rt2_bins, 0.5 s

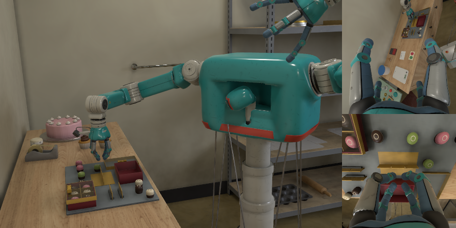R 417 -481 104, 0 0 -100, -98 -17 0, 21, tips 0 -17 123, 16 0 123, 0 17 123, -16 0 123. L 497 255 579, 21 -79 -58, -97 -26 1, 126, tips 0 73 123, 73 0 123, 0 -73 123, -73 0 123. Base. Camera 1335 607 601, -76 -60 -23, -61 79 -3

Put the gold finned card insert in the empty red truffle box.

0 128 128 116 128 129 125 213 128 128 128 128 128 128 128 128 128 128 128 128 128 128 128 128 128 128 0 128 128 128 128 128 128 128 128 128 128 128 128 128 128 128
